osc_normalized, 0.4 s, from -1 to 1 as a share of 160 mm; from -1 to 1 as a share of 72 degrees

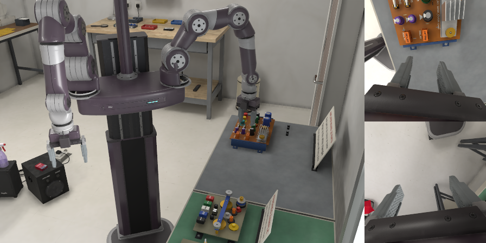R 320 -260 245, 0 0 -100, 0 100 0, 94. L 80 521 157, 0 1 -100, 78 62 0, 50. Base. Camera 1402 -136 938, -85 22 -47, 26 97 -1

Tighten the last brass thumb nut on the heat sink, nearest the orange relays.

[0.000, -0.002, 0.000, 0.000, 0.000, 0.000, -1.00, -0.014, -0.224, 0.032, 0.000, 0.000, 0.000, -0.07, 0.000, 0.000, 0.000]
